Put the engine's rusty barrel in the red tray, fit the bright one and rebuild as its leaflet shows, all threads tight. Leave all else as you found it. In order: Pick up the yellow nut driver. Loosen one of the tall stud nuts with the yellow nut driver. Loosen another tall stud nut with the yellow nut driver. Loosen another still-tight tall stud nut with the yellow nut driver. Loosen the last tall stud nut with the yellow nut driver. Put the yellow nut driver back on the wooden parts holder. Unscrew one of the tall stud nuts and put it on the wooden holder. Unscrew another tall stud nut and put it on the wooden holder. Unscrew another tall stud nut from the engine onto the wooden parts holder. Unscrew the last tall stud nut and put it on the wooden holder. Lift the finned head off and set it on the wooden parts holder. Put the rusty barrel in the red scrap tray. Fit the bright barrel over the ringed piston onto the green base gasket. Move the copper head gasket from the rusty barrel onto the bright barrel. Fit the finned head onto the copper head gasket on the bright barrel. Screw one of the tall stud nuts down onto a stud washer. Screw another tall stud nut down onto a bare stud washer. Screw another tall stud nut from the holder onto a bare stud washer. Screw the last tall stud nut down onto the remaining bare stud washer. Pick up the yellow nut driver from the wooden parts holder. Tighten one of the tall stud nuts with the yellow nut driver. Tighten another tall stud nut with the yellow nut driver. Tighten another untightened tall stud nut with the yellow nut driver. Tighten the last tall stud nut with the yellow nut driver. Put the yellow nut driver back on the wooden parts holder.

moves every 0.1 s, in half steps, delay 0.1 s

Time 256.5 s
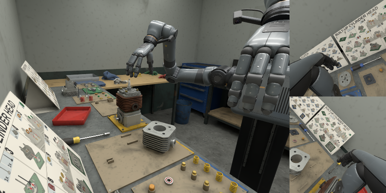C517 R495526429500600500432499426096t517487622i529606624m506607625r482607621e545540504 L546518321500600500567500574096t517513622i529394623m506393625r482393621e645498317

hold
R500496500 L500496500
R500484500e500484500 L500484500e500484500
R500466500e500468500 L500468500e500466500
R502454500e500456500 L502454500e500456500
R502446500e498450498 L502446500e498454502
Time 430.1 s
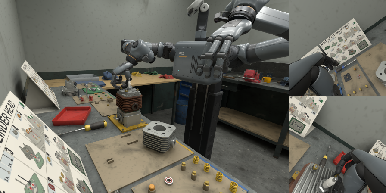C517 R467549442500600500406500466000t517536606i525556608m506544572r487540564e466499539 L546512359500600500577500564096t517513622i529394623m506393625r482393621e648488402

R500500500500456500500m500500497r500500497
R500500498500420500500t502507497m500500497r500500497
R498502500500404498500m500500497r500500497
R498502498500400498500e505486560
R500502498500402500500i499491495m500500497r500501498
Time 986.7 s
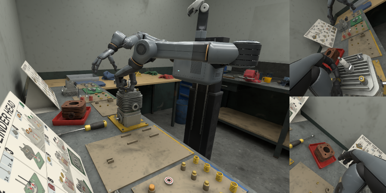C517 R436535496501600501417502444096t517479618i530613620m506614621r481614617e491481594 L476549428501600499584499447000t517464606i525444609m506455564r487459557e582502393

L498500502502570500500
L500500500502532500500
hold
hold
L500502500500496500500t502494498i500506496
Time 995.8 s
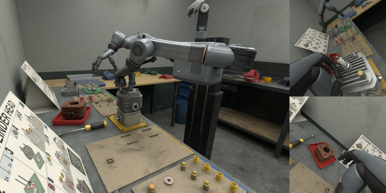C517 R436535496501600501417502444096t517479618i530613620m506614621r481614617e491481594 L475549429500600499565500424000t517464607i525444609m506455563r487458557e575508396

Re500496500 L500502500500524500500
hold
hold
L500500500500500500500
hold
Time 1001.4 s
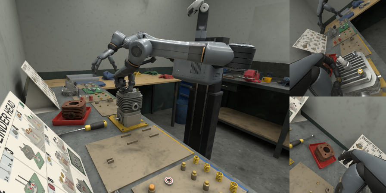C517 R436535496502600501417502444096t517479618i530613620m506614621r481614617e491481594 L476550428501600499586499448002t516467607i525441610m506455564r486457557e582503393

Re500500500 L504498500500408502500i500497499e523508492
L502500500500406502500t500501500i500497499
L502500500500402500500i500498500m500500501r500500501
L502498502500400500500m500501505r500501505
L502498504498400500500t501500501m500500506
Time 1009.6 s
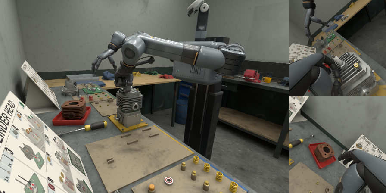C517 R436535496502600501417502444096t517479618i530613620m506614621r481614617e491481594 L475550429500600500550500413000t517465606i525444608m506455564r486458556e573509397

hold
hold
hold
L500500500500496500500t501495498i499505497
L500500498500486500500t500499500i500501500
L500500496500452500500t500501500i500499500e535488481
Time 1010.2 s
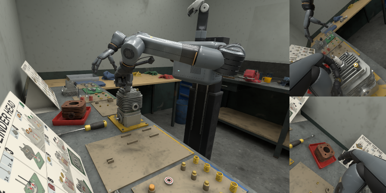C517 R436535496502600501417502444096t517479618i530613620m506614621r481614617e491481594 L475550429500600500552500414000t517465606i525444609m506455564r486458556e573509397

L502502496498420500500t500502500i500498500
L504502498500408500500t500503500i500498500
L506500498500406500500t500503500i500497500
L504498500500406500500t500503500i500497500
L502500502500406502500t500501500i500497499
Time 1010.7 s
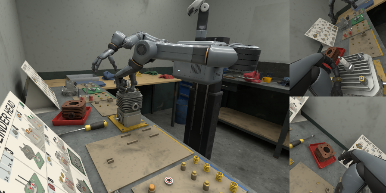C517 R436535496502600501417502444096t517479618i530613620m506614621r481614617e491480594 L476550428501600499596499473004t517468607i525440609m506455564r486458556e584504392

L502500502500404502500t500501500m500500502r500501502
L504500500500402500500i500499500m500501505r500501505e465500513
L502498500500402500500t501501501m500500506r500501505
L502498502498404500500m500500506r500501506
L502498504498434500500m500500506r500501505
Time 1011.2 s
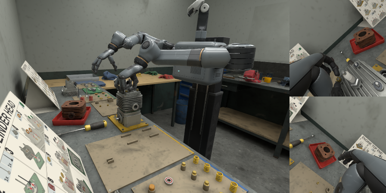C517 R436535496502600501417502444096t517479618i530613620m506614621r481614617e491481594 L477549428500600501581500559006t517470607i525438609m506456569r487459561e575505396

Lr500501504
Lm500500503
L502500498500498498500r500500501
Lr500500501
hold
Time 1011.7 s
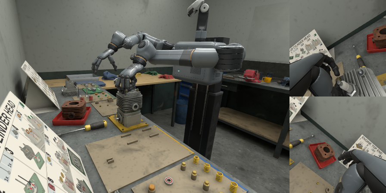C517 R436535496501600501417502444096t517479618i530613620m506614621r481614617e491481594 L477549428500600500567500574007t517470608i525438609m506456575r487460566e572506397

Lt500499500i500501500
L500500500t500495500i500504500
L500500500500502500500i500505500
Li500505500
Lt500501500i500505500
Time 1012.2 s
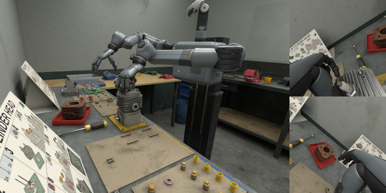C517 R436535496502600501417502444096t517479618i530613620m506614621r481614617e491481594 L477549428500600500567500574001t517466608i525441609m506456575r487460567e572506397

Lt500501499i500501499
Lt501496497i500504497m500500498r500500498
L502500500500502500500t501492496i499506495m500500497r500500497
L502500500t501494498i500505498m500500497r500500497
L502500500500502500500t501494498i500506497m500500497r500500497
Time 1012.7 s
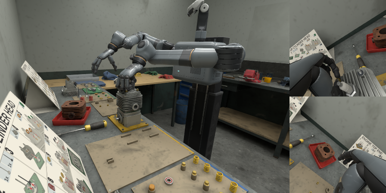C517 R436535496502600501417502444096t517479618i530613620m506614621r481614617e491481594 L477550428500600500568500573000t517465606i525443608m506456572r487460564e572506397

L502500500500506500500m500500497r500500497
L500500498500536500500t501494498i499507497m500500497r500500497e527494486
L498502498500576500500t501493498i499508496m500500497r500500497
L500502498500596500500t502492497m500500497r500500497
L498502498500600500500i499508495m500500497e548492480
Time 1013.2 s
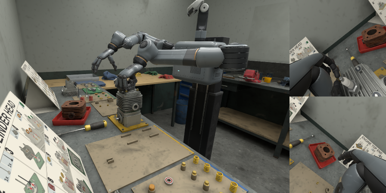C517 R436535496502600501417502444096t517479618i530613620m506614621r481614617e491481594 L476549428501600500590500543000t517465607i525444609m506456568r487460560e581505393

L498502498500598500500m500500497r500499498
L498502498502596500500m500500497
L496502498502594500500
L496502498502592502500m500499499r500499499
L496502500502572502500
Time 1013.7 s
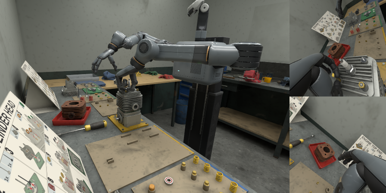C517 R436535496502600501417502444096t517479618i530613620m506614621r481614617e491481594 L476549428501600499593499463000t517465607i525444609m506456564r487459557e583503392

L498502500502536502500
L498502500500510500500
hold
hold
L500502498500496500500t500496498i499505497
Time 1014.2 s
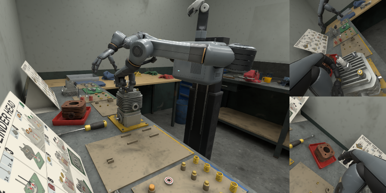C517 R436535496501600501417502444096t517479618i530613620m506614621r481614617e491481594 L476549428500600500576500435000t518465607i525444609m506455563r487458557e580506394

L500502498500486500500t501500500i500501500
L500502498500456500500t500501500i500499500
L502502496500426498500t500502500i500498500
Re500500500 L504502498500410500500t499502500i500497500e521504492
L504500500500404500500t500503500i500497500
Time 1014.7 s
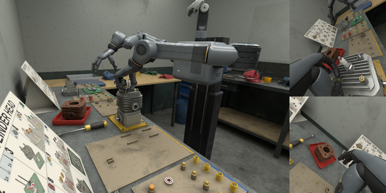C517 R436535496502600501417502444096t517479618i530613620m506614621r481614617e491481594 L476550428501600500595499470002t518467607i525442609m506455563r487458557e584504392

L504500502500400500500i500497500
L502498502498400502500
L502498502498400502500i500498500m500501505r500501504
L502498502498402500500t499501501m500502507r500501505
L502500502498432500500m500502507r500501505
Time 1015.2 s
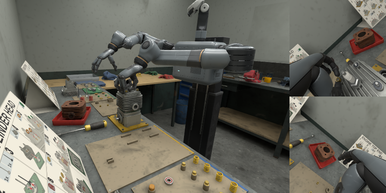C517 R436535496502600501417502444096t517479618i530613620m506614621r481614617e491481594 L477550428500600501581500558006t518469607i525438609m506456566r487459559e575507396

Lm500500506r500500506
Lm500499504r500500505
L502498500m500499503
hold
hold
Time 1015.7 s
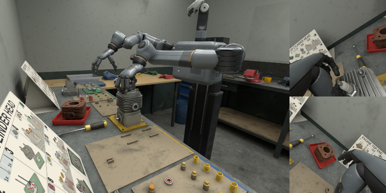C517 R436535496501600501417502444096t517479618i530613620m506614621r481614617e491481594 L477549428500600500568500574007t517470608i525438609m506456574r487459566e572507397

Lt500495500i500504500
Li499505500
Li499505500
Lt500497500i499505500
Lt500502500i499505500
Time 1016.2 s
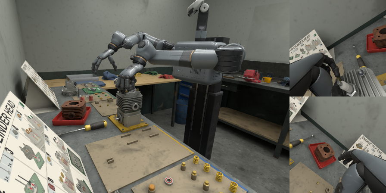C517 R436535496502600501417502444096t517479618i530613620m506614621r481614617e491481594 L477549428500600500568500574000t517466608i525443609m506456574r487459566e572507397

Lt501499498i500503498
Lt501495496i500505495m500500497r500500497
L502502502500502500500t501491495i499508494
L502500502500504500500m500500497r500500497
L502500502500512500500t501493498i499508496m500500497r500500497
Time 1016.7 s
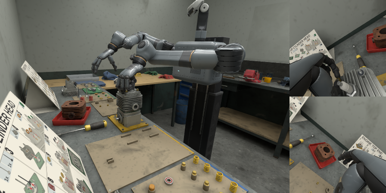C517 R436535496502600501417502444096t517479618i530613620m506614621r481614617e491481594 L477550428500600500568500573000t517465606i525444608m506456572r487459564e572507397

L500500500500544500500t501492497i499509495m500500497
L498500500500578500500m500500497r500500497e554492473
L498500498500596500500t501491497i499510495m500500497r500500497
L498500498500598500500m500500497
L498502498500598500500m500500497r500499498
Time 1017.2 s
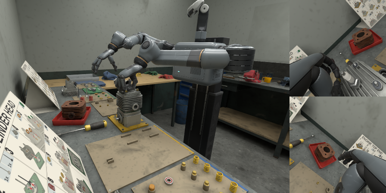C517 R436536496502600501417502444096t517479618i530613620m506614621r481614617e491482594 L476550428500600500595500531000t517465607i525444609m506456568r487459560e581506393

L498502500502596500500
L498504500502594500500i499510493m500499498r500499498
L498504500500594500500
L498504502500596500500
L498502504502596500500
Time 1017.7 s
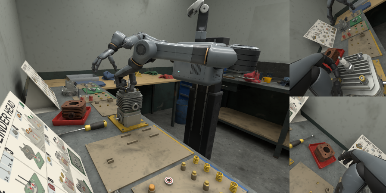C517 R436535496502600501417502444096t517479618i530613620m506614621r481614617e491482594 L475549428500600499579499438000t517464607i525444609m506455564r487458557e579507394

L500502504502566500500
L502502502502528500500
L502502502500506500500
hold
L502500500500500500500
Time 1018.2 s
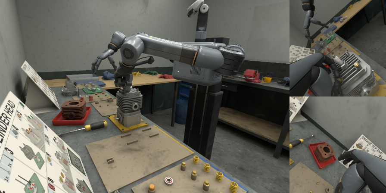C517 R436535496502600501417502444096t517479618i530613620m506614621r481614617e491482594 L475549429499600500549501413000t517465607i525444609m506455564r487458557e572509397

hold
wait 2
Lt502492496i499510494r500499500
L502500500500496500500t501496498i500505497
L502502500498486498500t500501500i500499500r500501500
L504502498498452498500r500501500
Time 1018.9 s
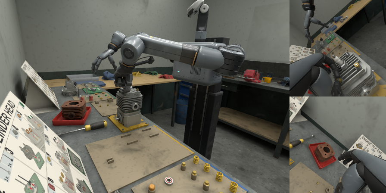C517 R436535496502600501417502444096t517479618i530613620m506614621r481614617e491482594 L475549429500600500552500414000t516465607i525444609m506455564r486457556e573509397

L504502496500420500500t500502500i500498500
L506500498500406502500t500503500i500498500
L504500498500406502500t500504500i500496500
L502500500500406502500i500496500
L502500500500406502500i500496500
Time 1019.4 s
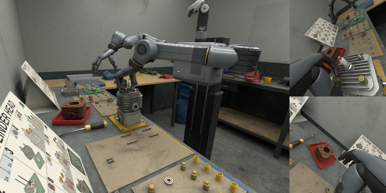C517 R436535496502600501417502444096t517479618i530613620m506614621r481614617e491482594 L476550428501600500594499465004t516468607i525441609m506455564r487458556e584506392

L502498502500406500500i500498500m500501503r500501502
L502498502500404500500t501500500m500501506r500501505e463496513
L504498502498402500500m500502507r500500507
L504498502498404500500m500500507r500501506
L500498502498434500500m500500505r500501505
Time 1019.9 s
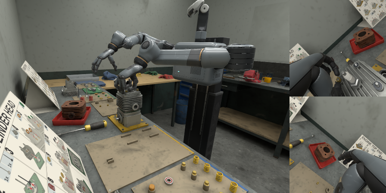C517 R436535496501600501417502444096t517479618i530613620m506614621r481614617e491482594 L477550428500600501581499559007t517470607i525437609m506457570r487459562e575505396

L500500502498472500500
Lr500500502
Lm500500501
hold
hold
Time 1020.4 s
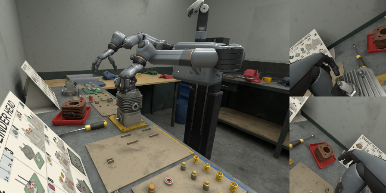C517 R436535496502600501417502444096t517479618i530613620m506614621r481614617e491482594 L477549428500600500567500574007t517470607i525437609m506456575r487460566e572506397

Lt500496500i500504500
Li499505500
L500500498t500496500i500505500
L500500498500502500500i500505500
Lt500503500i500505500
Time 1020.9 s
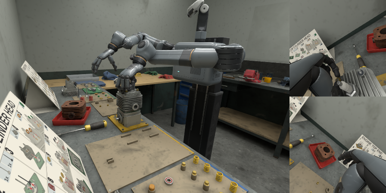C517 R436535496502600501417502444096t517479618i530613620m506614621r481614617e491482594 L477549428500600500567500574001t517466607i525442609m506456575r487460567e572506397

Lt500500499i500502499
Lt501496498i500504497m500500497r500499498
L502500500500502500500t501491496i499507494r500500497
L502500500500504500500t501495498i500505497m500500497r500500497
L502500500500512500500t501494498i500507496m500500497r500500497
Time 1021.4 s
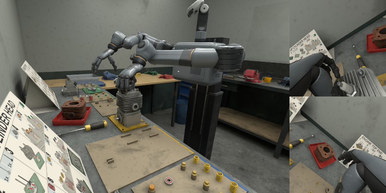C517 R436535496502600501417502444096t517479618i530613620m506614621r481614617e491482594 L477550428500600500568500573000t517466607i525444609m506456572r487460564e572506397

L500500500500550500500m500500497r500500497e535494481
L498500500500590500500t501493498i499508496m500500497r500500497
L500500500500606500500t501492497m500500497r500500497
L498500500502608500500t501491497i499509495m500500497e545490482
Re502498500 L498502502502602500500t501493497i499510494m500500497r500499497e523480492
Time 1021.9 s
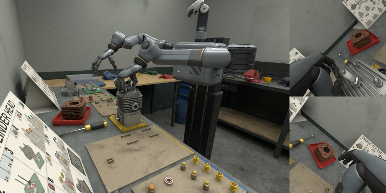C517 R436535496502600501417502444096t517479618i530613620m506614621r481614617e491482594 L476549428501600499597499526000t518464607i525444609m506456568r487460560e582505393

L498502502502596502500m500500497
L498502504502578502500
L500502502502542502500m500499498r500499499
L500502500500514500500
L500502500500502500500
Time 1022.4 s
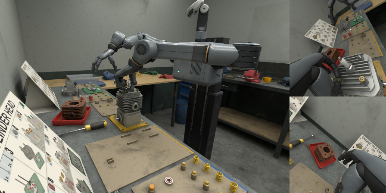C517 R436535496502600501417502444096t517479618i530613620m506614621r481614617e491482594 L475549428500600500588500453000t518465607i525444609m506455564r487458557e583504392

hold
L502502500500498500500t500495498i499506497
L502502500500494500500t500499500i500501500
L502502500500478498500t500501500i500499500
L504502498500446498500t500502500i500498500
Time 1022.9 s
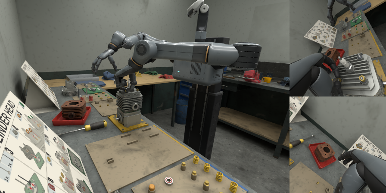C517 R436535496502600501417502444096t517479618i530613620m506614621r481614617e491482594 L476549428500600500590500456000t517465607i525444609m506455563r487458557e583503392

Re500500502 L504502498500420500500t500503500i500498500e508530497
L504502500500404500500t500503500i500497500e490548505
Re500500500 L504500500500394500500t500503500i500496500
L504498500498390502500t500501500
L502500502498388500500t500501500m500501504r500501504e436504529
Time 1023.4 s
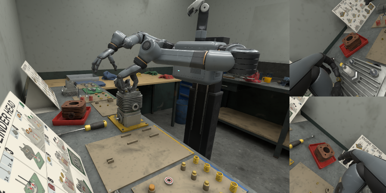C517 R436536496502600501417502444096t517479618i530613620m506614621r481614617e491482594 L477550428501600501593499536006t517469607i525439609m506455563r487458557e579510394

L500496504498420500500m500500506r500501505
L500498502496466500500m500500506r500501505
Lt500500501m500500506r500501505
Lm500500505r500501505
Lm500501504
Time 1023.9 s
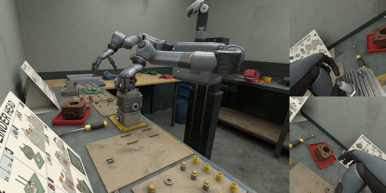C517 R436535496502600501417502444096t517479618i530613620m506614621r481614617e491482594 L477550428500600500567500574007t517470607i525438609m506456570r487459563e572510398

hold
L500494502m500500501
L500478502
L506460496
L519448482
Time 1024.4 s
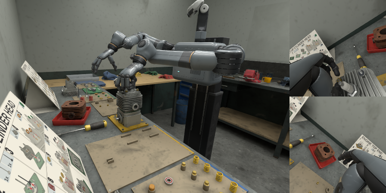C517 R436535496502600501417502444096t517479618i530613620m506614621r481614617e491482594 L477546428500600500568500574006t517470608i525438609m506456575r487460566e572508397

L533446467
L554456447502502500500e566478468
L569468432502504498500e587478465
L574472428500506498500
L576474427
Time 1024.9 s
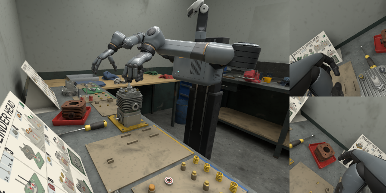C517 R436535496502600501417502444096t517479618i530613620m506614621r481614617e491482594 L490535415500600500569500572006t517470608i525438609m506456575r487460566e591503390

L574474428500504500500
L572474428500504500500
L574472428500504498500
L574472428500504498500
L574474428500504500500e598466518
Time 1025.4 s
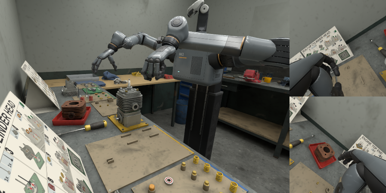C517 R436535496502600501417502444096t517479618i530613620m506614621r481614617e491482594 L510527395500600500572500569006t517470608i525438609m506456575r487460566e618498389

L574474430500504500500e593460526
L574472430500504500500e585460533
L572472428500504498500e579460538
L572472428500504498500e568460541
L572474428500504500500
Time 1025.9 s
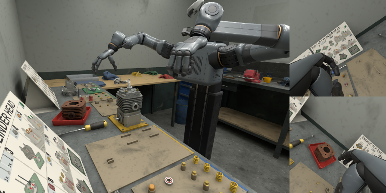C517 R436535496502600501417502444096t517479618i530613620m506614621r481614617e491482594 L530520375500600500575500566006t517470608i525438609m506456575r487460566e641487398

L569476432500504500500
L561478441
L545482456500502500500
L528488472
L513496487
